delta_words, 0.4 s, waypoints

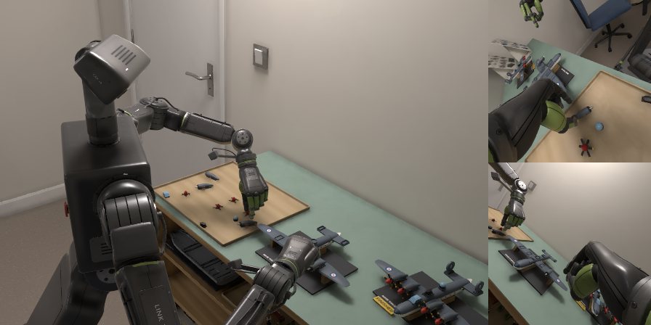R 142 810 1085, 29 76 58, 36 -65 67, 0, tips 21 44 80, 18 48 124, 6 44 74, -10 40 66, -22 38 59. L 24 909 1469, 1 100 -2, -33 2 94, 16, tips 15 -26 124, 15 -69 126, 6 -44 74, -10 -40 66, -21 -39 59. Base. Camera 969, 0 45 89, 100 -1 0

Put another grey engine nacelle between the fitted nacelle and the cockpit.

R right 0 tipaway 0t500500500i499500500m500500501r500500500l500500500 L left 4 down 13 away 5 cw 1 close 1t500500500i500500500m500500500r500500500l500500500 B500500500
